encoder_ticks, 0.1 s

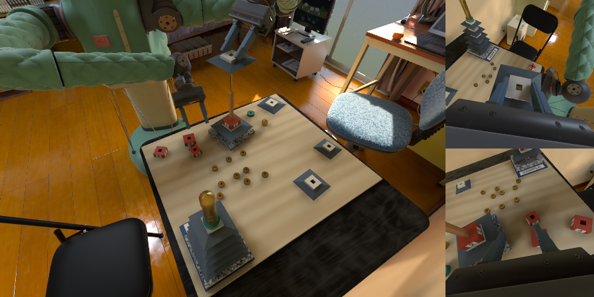R joints 99 -2 -104 114 -134 88 112, 592 302 828, 73 15 -67, 20 -98 -1, 58. L joints -23 89 46 123 -59 66 -26, 597 429 1068, 38 -63 -67, -86 -52 0, 44. Torso joints 487. Camera 1132 310 1319, -63 9 -77, 19 98 -4
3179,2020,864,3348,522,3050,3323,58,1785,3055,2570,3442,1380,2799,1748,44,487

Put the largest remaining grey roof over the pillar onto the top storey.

3168,2039,850,3361,522,3083,3359,58,1785,3055,2570,3442,1381,2799,1749,40,486
